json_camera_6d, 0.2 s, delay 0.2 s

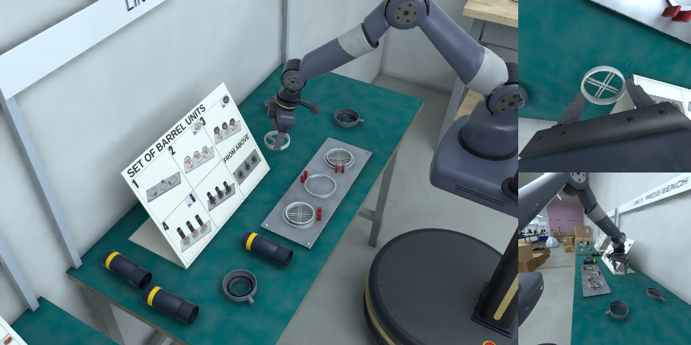R 52 -107 1553, -20 71 68, 6 70 -71, 76. Base. Camera 1069, -1 -72 -69
{"arm": {"position": [0.052, -0.107, 1.553], "rotation": [0.977, 0.106, 0.184, 0.059, 0.698, -0.713], "gripper": 0.076}, "base": [0.000, 0.000, 0.000]}

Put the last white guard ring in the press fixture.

{"arm": {"position": [0.116, -0.067, 1.489], "rotation": [0.967, 0.033, 0.253, 0.163, 0.685, -0.710], "gripper": 0.065}, "base": [0.000, 0.000, 0.000]}
